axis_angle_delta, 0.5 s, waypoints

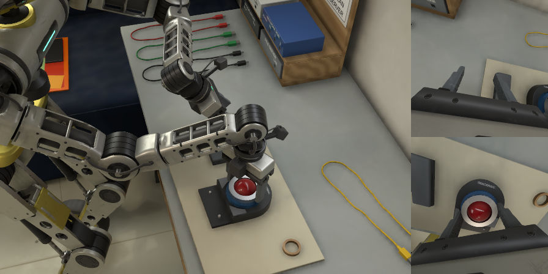R 579 -139 62, 0 0 -100, 82 -57 0, 75. L 516 77 78, 57 29 -77, 45 -89 0, 66. Base. Camera 603 -903 1055, -10 67 -74, 99 16 1

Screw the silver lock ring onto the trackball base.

right position: 0.0 0.1 -0.1; rotation: 0.00 0.00 -1.00 6.9; gripper: 8.8
left position: 0.0 0.0 0.0
base: 0.0 0.0 0.0
